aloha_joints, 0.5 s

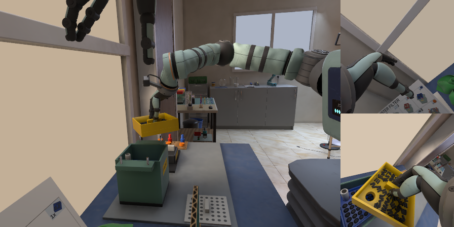R joints 103 45 -88 90 108 -118 171, 584 -145 246, 17 9 -98, 46 -89 -1, 7, tips 13 27 105, 20 46 107, 5 47 105. L joints 131 85 -99 114 -127 71 -135, 539 240 444, 34 0 -94, -94 0 -34, 81, tips 13 10 103, 18 -89 104, 3 -90 105. Torso joints 257. Base. Camera 426 501 413, 15 -96 -22, -99 -15 -4
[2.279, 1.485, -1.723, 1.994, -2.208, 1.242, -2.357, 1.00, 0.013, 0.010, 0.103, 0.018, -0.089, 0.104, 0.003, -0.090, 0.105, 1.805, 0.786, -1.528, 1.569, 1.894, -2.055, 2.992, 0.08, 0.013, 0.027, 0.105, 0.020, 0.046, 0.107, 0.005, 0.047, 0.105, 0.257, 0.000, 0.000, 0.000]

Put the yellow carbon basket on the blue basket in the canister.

[2.279, 1.485, -1.712, 1.991, -2.206, 1.251, -2.365, 1.00, 0.013, 0.010, 0.103, 0.018, -0.089, 0.104, 0.003, -0.090, 0.105, 2.142, 0.248, -2.300, 0.944, 2.573, -1.761, 3.017, 0.00, 0.017, 0.047, 0.098, 0.018, 0.034, 0.102, 0.005, 0.040, 0.101, 0.255, 0.000, 0.000, 0.000]
